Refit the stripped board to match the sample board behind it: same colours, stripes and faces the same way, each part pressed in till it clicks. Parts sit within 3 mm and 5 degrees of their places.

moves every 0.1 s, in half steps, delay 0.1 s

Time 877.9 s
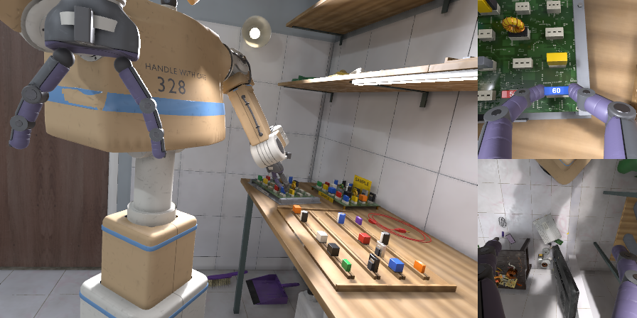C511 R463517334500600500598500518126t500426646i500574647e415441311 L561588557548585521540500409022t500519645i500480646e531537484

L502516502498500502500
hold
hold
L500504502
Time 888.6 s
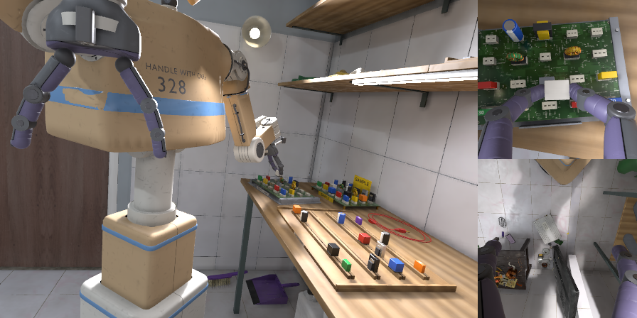C511 R463517334500600500598500518126t500426646i500574647e415441311 L555575582548586518537499407021t500519645i500481646e517543513

L457502567502494500500
L469502545502496502500
L481500526
L490498512
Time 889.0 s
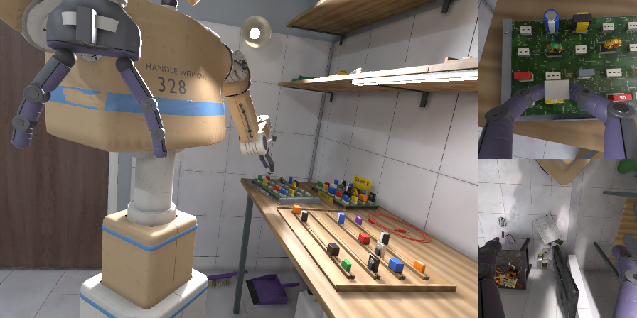C511 R464517335500600500598500518126t500426646i500574647e415441311 L547576594548586520539499408021t500519645i500481646e521538522

hold
hold
hold
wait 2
L496496498
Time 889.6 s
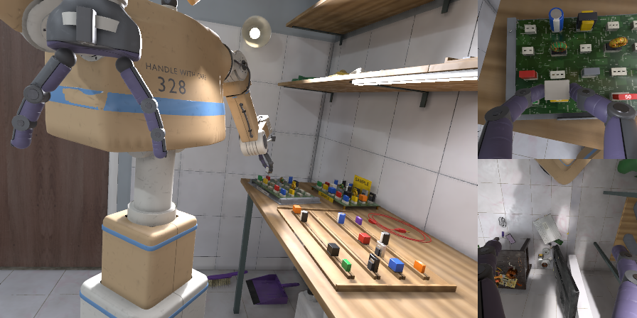C511 R464517334500600500598500518126t500426646i500574647e415441311 L547576595547586521540500408021t500519645i500481646e521538524

hold
hold
hold
L506500504
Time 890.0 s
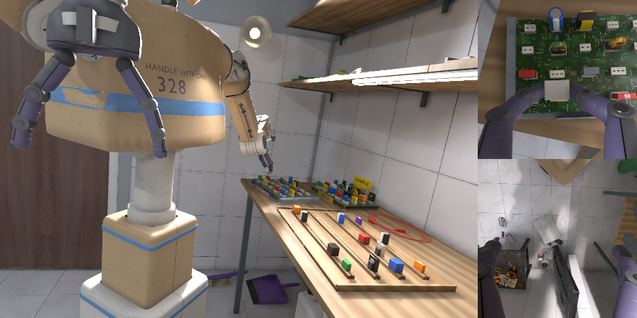C511 R463517334500600500598500518126t500426646i500574647e415441311 L547576595547586520540500408021t500519645i500481646e520538523

L518502508
L530508511
L534516515500498500500
L522530512
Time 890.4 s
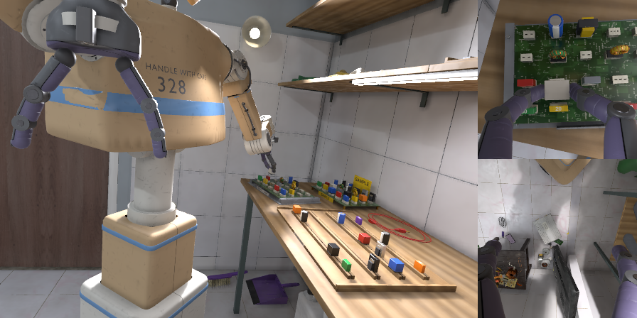C511 R463517334500600500598500518126t500426646i500574647e415441311 L552578597547586520540500408021t500519645i500481646e524536524

L508540506
L500534500
L498524498
L498516498
